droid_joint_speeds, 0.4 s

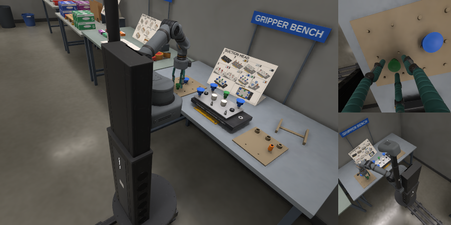R joints -93 71 61 70 -15 57 69, 485 335 49, 0 0 -100, 88 47 0, 58. Torso joints 783. Base. Camera -408 -629 748, 53 61 -59, 79 -60 8

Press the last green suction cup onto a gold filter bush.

[-0.07, 0.07, 0.07, -0.09, -0.01, 0.03, -0.01, 0.54, 0.001, 0.000, 0.000, 0.000]
